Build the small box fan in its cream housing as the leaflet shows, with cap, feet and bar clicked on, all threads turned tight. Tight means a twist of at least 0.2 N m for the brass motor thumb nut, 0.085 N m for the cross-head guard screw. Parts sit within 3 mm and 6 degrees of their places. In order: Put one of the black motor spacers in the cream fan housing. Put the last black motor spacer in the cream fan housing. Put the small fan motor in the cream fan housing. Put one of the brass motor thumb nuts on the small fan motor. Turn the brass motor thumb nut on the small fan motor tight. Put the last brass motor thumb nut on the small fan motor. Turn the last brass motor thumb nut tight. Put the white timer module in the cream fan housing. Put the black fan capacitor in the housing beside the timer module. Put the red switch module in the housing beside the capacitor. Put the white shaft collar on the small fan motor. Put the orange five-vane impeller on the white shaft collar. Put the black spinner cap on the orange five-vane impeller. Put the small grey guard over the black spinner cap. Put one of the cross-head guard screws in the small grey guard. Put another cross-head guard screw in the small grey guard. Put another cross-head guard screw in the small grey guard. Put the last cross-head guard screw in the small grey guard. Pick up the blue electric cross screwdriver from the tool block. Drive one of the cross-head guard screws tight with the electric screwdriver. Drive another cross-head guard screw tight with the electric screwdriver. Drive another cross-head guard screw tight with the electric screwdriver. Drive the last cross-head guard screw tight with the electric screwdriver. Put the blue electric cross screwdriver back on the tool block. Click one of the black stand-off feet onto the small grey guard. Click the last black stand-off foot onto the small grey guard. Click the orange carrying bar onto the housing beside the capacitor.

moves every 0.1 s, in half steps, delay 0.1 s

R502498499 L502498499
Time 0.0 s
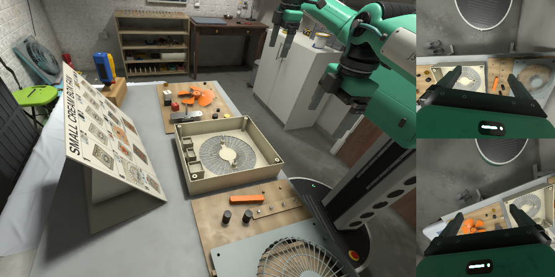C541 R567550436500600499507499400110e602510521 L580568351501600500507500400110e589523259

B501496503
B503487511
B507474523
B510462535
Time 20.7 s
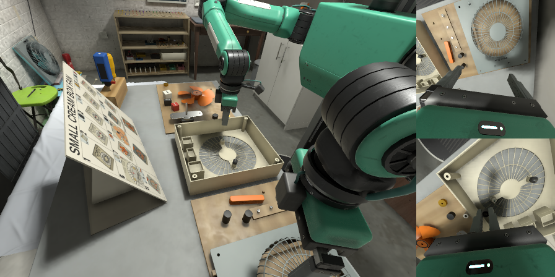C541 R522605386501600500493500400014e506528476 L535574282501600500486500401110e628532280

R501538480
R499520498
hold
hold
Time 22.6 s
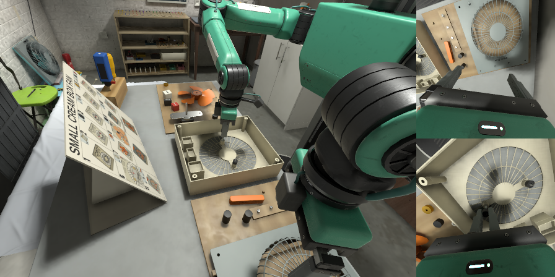C541 R522611384500600499493499400014e506531473 L535574282501600500486500401110e628532280

R503508501
R501510502
R501508502
R501510502
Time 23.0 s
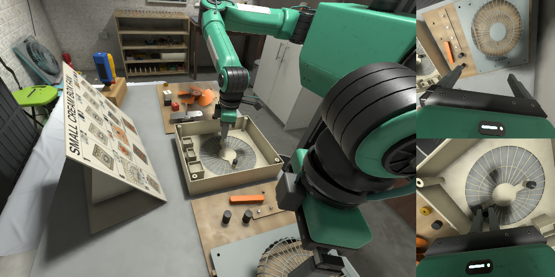C541 R522613383500600499493499400014e506532472 L535574282501600500486500401110e628532280

R501510502
R501510504
R501510504
R501508502
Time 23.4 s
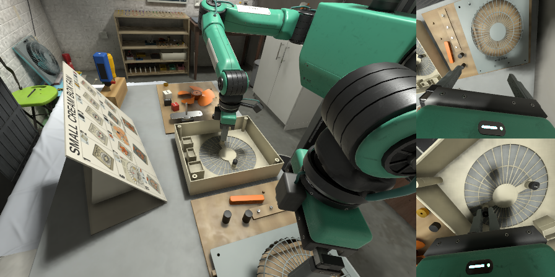C541 R522615384500600499493499400014e506534472 L535574282501600500486500401110e628532280

R501508502
R501508502
R503510501
R503508501
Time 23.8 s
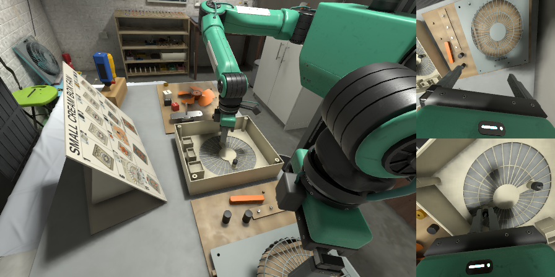C541 R522618383500600499492499400014e506535472 L535574282501600500486500401110e628532280

hold
R501498502
hold
hold
hold
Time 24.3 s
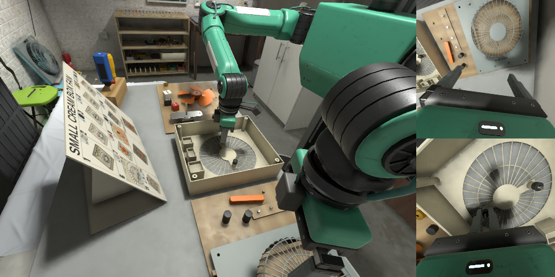C541 R522618383500600499493499400014e506535472 L535574282501600500486500401110e628532280

hold
hold
R501498504500500500510
hold
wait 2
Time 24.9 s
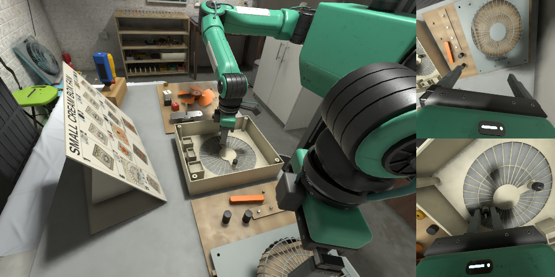C541 R522617384500600499493499400024e506535472 L535574282501600500486500401110e628532280

R501490502
R501474502
R499452503
R498436505
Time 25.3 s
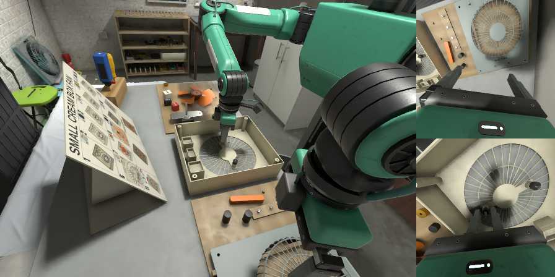C541 R522613384500600499493499400024e506533473 L535574282501600500486500401110e628532280

R486424514500498500500
R466418528500494500500
R443432546500488500500
R426460562500484500500
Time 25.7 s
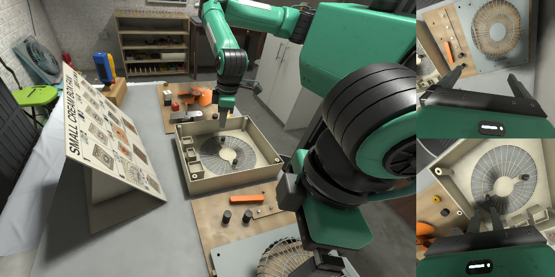C541 R516597389500600499497499400024e506525481 L536574282500600500486500401110e628532280

R413484569500482500540
R410496572500480500540e501506568
R412500571500480500534e504506563
R411502570500482500500e505506556
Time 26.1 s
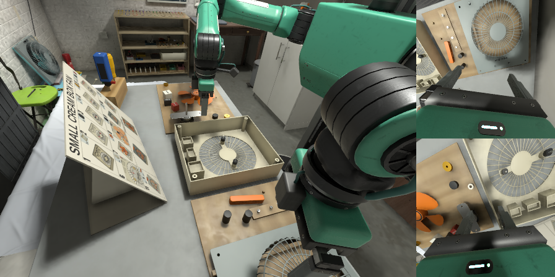C541 R497596403500600499511499401070e507526496 L535574282501600500486500401110e628532280

R416516565500482500500
R428540557500482500500
R452554541501484502500
R476550520501488502500
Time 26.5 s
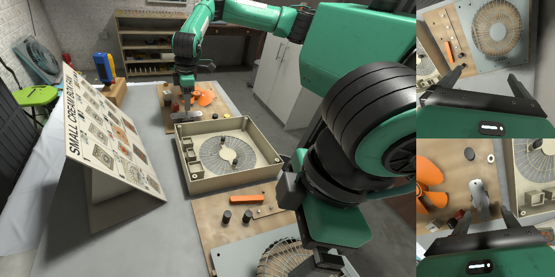C541 R482603415501600499523499403070e507530504 L535574283501600500486500401110e628532280

R494534507
hold
hold
hold
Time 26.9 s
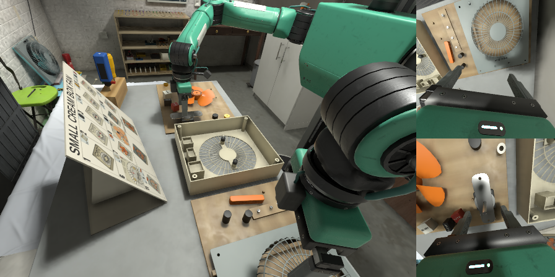C541 R481607415500600499526499403070e507532504 L535574282501600500486500401110e628532280

R501498502500498500500
hold
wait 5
R502498499
hold
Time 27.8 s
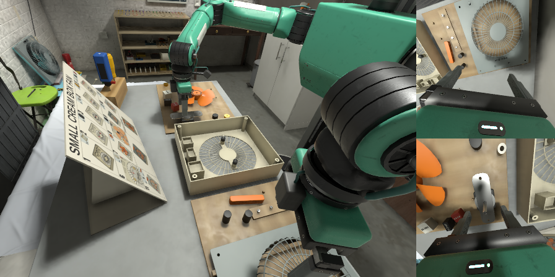C541 R481607415500600499527499404070e507532504 L535574282501600500486500401110e628532280

hold
R503498501
hold
R503502501
R503516501
R504530500
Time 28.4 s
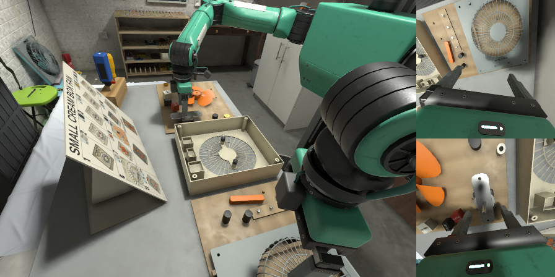C541 R482609415500600499527499404070e507533503 L535574282501600500486500401110e628532280

R504540500
R503544501
R501540504
R501534502498502501500
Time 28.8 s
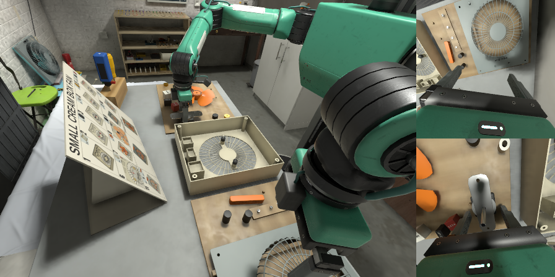C541 R482617415500600499527499404070e507537502 L535574282501600500486500401110e628532280

R503518501
R503506501
hold
R503498501500500500460
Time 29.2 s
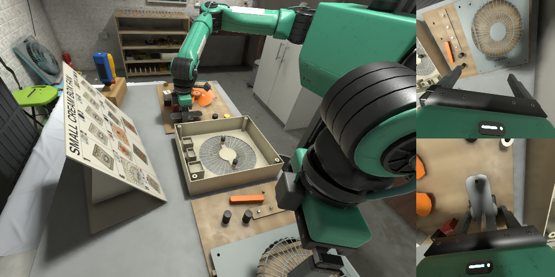C541 R482620415500600498526499403070e507539502 L535574282501600500486500401110e628532280

R503498501500500500460
R503498501500500500460
R501498502500500500490
R501498502500500500490
R501498502500500500490
Re497492493
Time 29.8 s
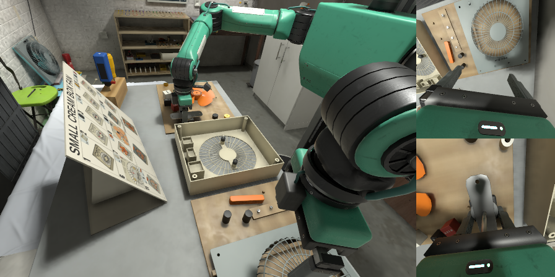C541 R482620415500600499526499403055e507539502 L535574282501600500486500401110e628532280

hold
hold
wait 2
R501480502500502500500
R502462499500506500500
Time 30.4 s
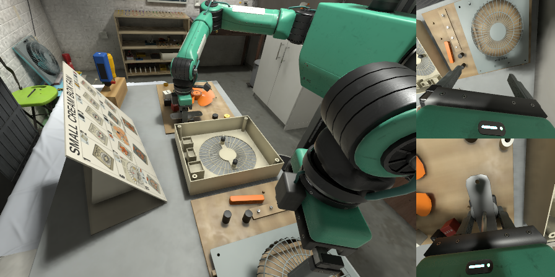C541 R482620415500600499526499403055e507537502 L535574282501600500486500401110e628532280

R510436492500522500500
R521420483500540500500
R540420465500552500500
R557434447500558500500
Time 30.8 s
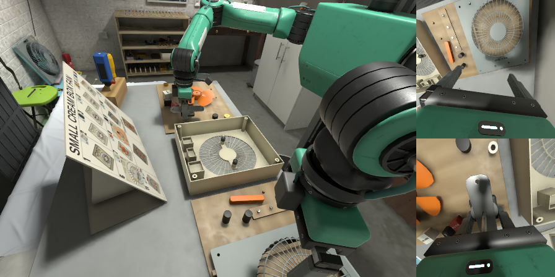C541 R484607413500600499506499400055e507531501 L535574283501600500486500401110e628532280

R569456434500560500500
R573470428500560500500
R577482429499560498500e497486428
R577490429499560498500e500490423
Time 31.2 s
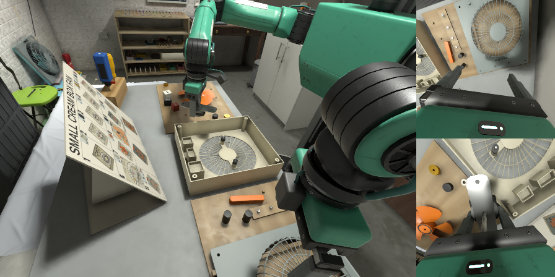C541 R498599399500600499464499407055e506527489 L535574282501600500486500401110e628532280

R577498429500560500500e502492424
R577506429498560501500e504500419
R576520431498560501500e507508420
R571534435497560499500e510518416
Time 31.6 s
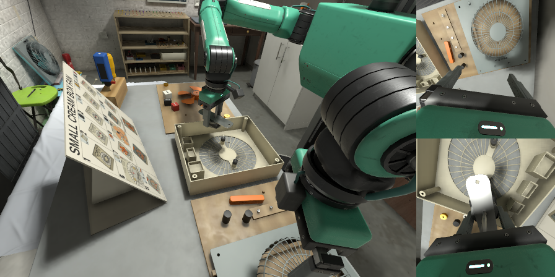C541 R514601383500600499428499430055e507526473 L535574282501600500486500401110e628532280

R557552447499558498500
R541562462500554500500
R524558480498542501500
R510540494498528501500
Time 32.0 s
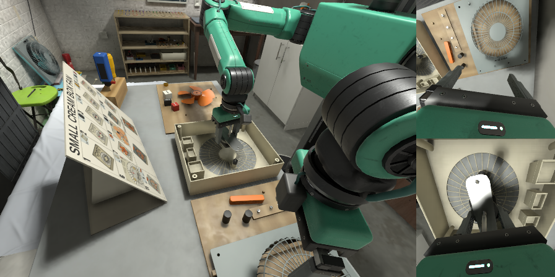C541 R525613373500600500407500464055e509532461 L535574282501600500486500401110e628532280

R501518502498514501500
R501504504
hold
hold
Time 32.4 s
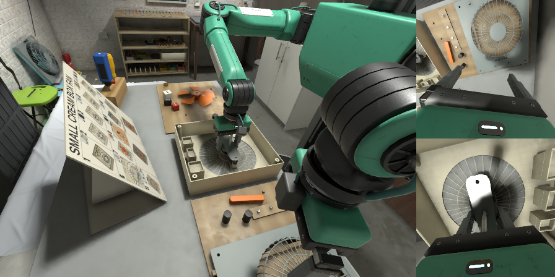C541 R525617372500600499404499472055e509534460 L535574282501600500486500401110e628532280

hold
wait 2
R500494504
hold
hold
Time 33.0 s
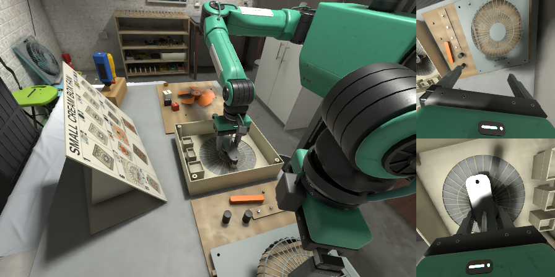C541 R525617372500600499404499472055e509534461 L535574282501600500486500401110e628532280

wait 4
R501498504499500498500
R504500505499502498500
R504502505499502498500
R504504505
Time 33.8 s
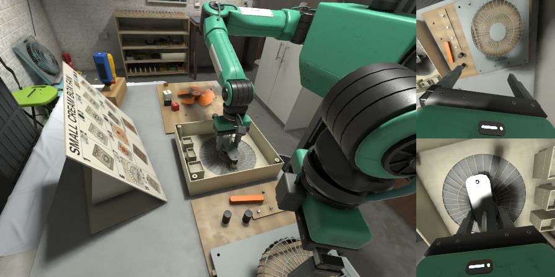C541 R526617372501600499404500473055e508534461 L535574282501600500486500401110e628532280

R501506504
R501506502
R501506502
R503506501
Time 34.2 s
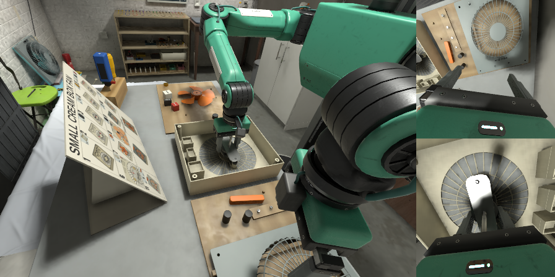C541 R526619373501600499404501473055e508536461 L535574282501600500486500401110e628532280

R503504501
R501504502
R501502504
R501502504
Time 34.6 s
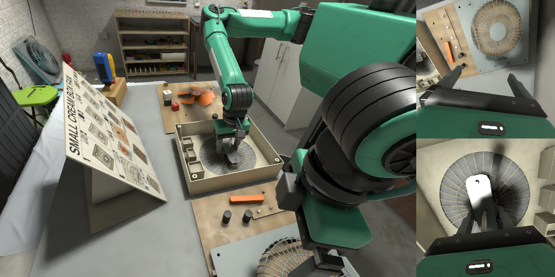C541 R526621372501600499404500473055e509536460 L536574282500600500486500401110e628532280

hold
R501496502
hold
hold
hold
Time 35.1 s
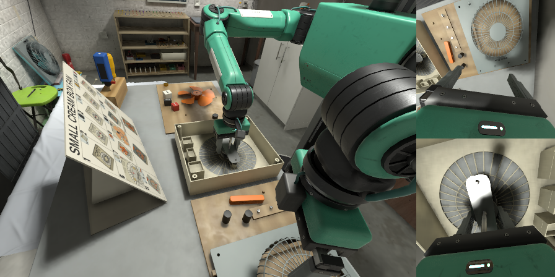C541 R526621372501600499404501473055e509536460 L535574282501600500486500401110e628532280

hold
hold
R501498504500500500510
hold
hold
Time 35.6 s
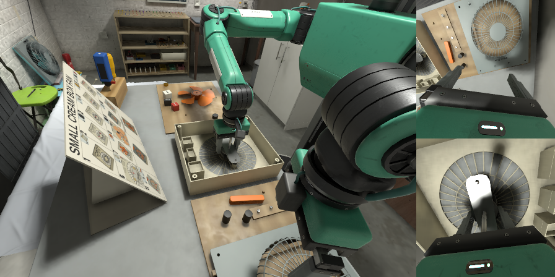C541 R526621373501600499404501473065e509536460 L535574282501600500486500401110e628532280

hold
R501492502
R501476502
R501456504
R500444506
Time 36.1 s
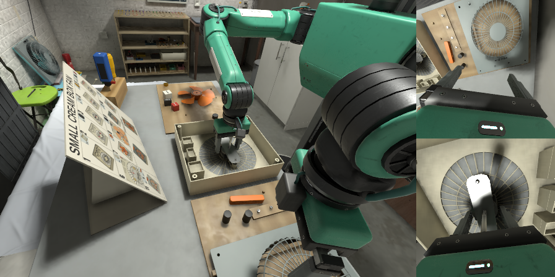C541 R526618372501600499404501473065e508534461 L535574282501600500486500401110e628532280

R502436521500496500500
R503432551500486500500
R506442579500476500500
R508468602500470500500
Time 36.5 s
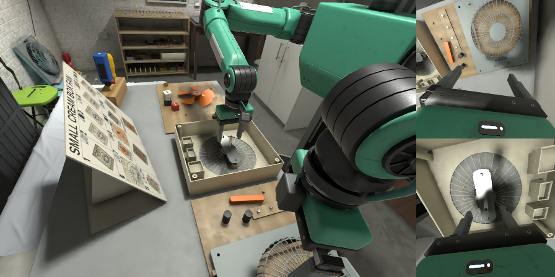C541 R526605379501600499406500467065e507527471 L535574282501600500486500401110e628532280

R508488613500466500475
R507498616500464500500e498494604
R509500615500464500500e504494604
R511502614502464499500
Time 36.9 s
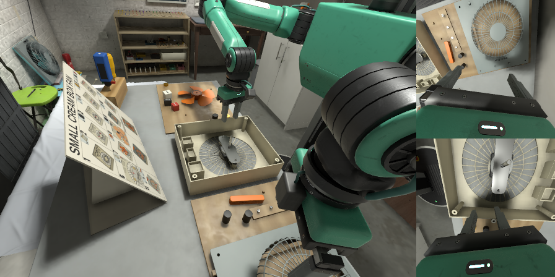C541 R527602402500600498417499445040e507525494 L535574282501600500486500401110e628532280

R509514608502464499500
R507538594502464499500
R506552569500470500500
R504552537500478500500
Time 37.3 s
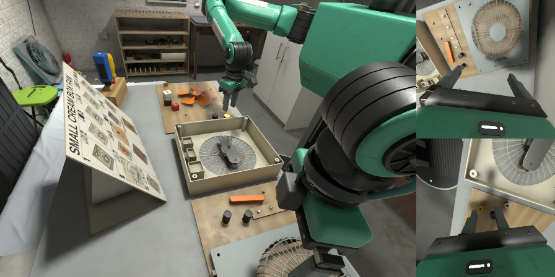C541 R529607422500600499433499425040e509529512 L536574283501600500486500401110e628532280

R503536512500486500500
R503518501
hold
hold
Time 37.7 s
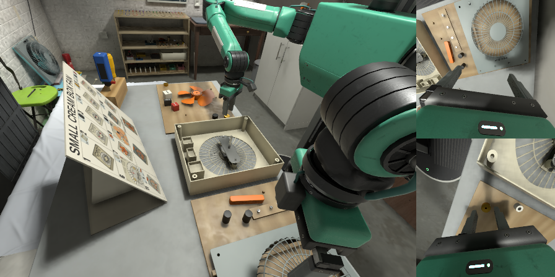C541 R529614425500600499440499420040e509532513 L535574282501600500486500401110e628532280

hold
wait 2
R502498499
hold
hold
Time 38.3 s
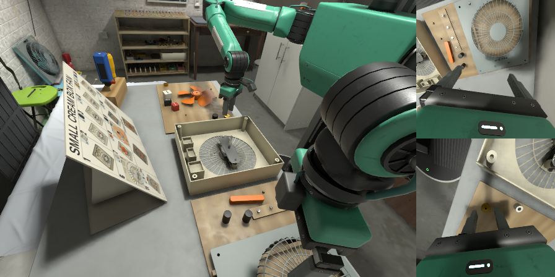C541 R529614425500600499440499420040e509531512 L535574282501600500486500401110e628532280

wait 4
R501514502
R500530500503498501500e494510485
R501534502e495514483
R501528502e496510491
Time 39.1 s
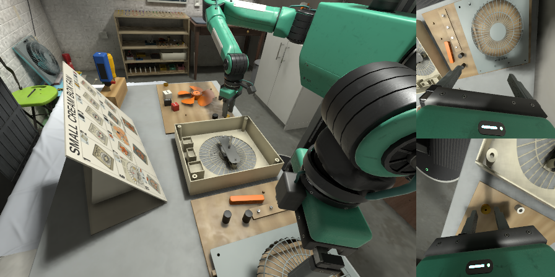C541 R529618425500600500441500420040e509533510 L535574283501600500486500401110e628532280

R501516502
hold
R503500501
R503500501498500501460
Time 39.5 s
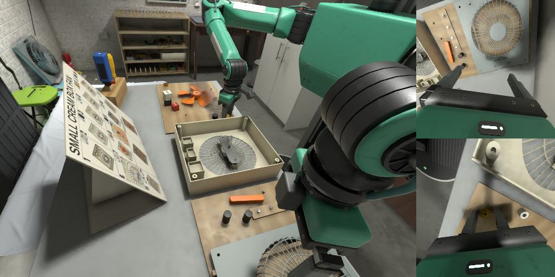C541 R529621425500600500441500420040e509534510 L535574283501600500486500401110e628532280

hold
R501498502
hold
hold
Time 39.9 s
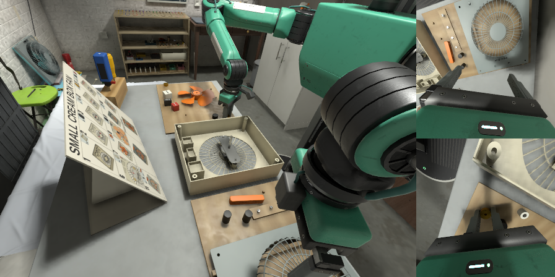C541 R529621425499600499441499420024e509534510 L535574282501600500486500401110e628533280

hold
R501480502
R500458500
R500432496
R503414490502498499500
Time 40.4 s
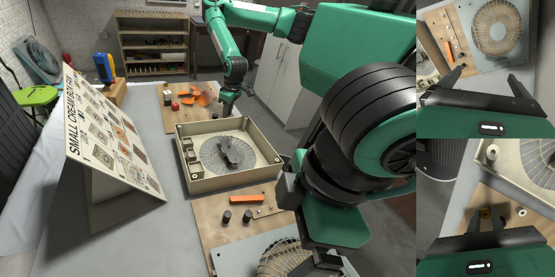C541 R529616425499600499441499420024e509531512 L535574282501600500486500401110e628533280

R502404473502486499500
R502408452500470500500e497450454
R503432426500448500500
R503456404500434500500
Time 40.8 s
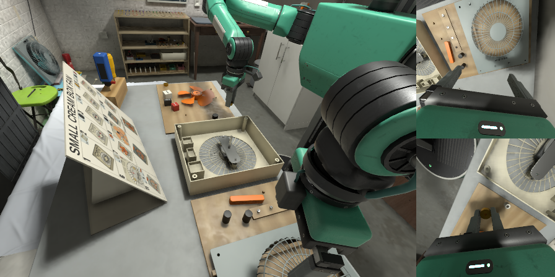C541 R529597417499600499453499412024e508521504 L535574283501600500486500401110e628532280

R505480393500426500500
R505492388500426500500
R506498390500424500500e499506389
R504498391498426501500e506508390
